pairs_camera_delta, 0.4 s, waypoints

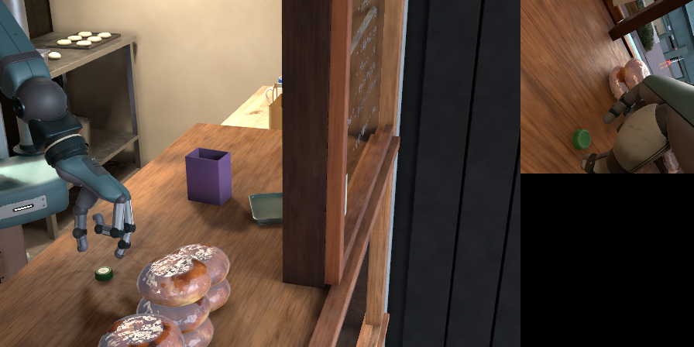R -240 110 1019, -9 99 9, 94 12 -31, 30, tips 15 15 124, 16 78 125, 6 44 75. Camera 544, -2 -92 -39

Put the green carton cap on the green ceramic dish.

position x=+2 y=+16 z=+3 grip=-15 thumb thumb_x=+1 thumb_y=+9 thumb_z=-1 index index_x=+1 index_y=-9 index_z=-1 middle middle_x=+0 middle_y=+0 middle_z=-2
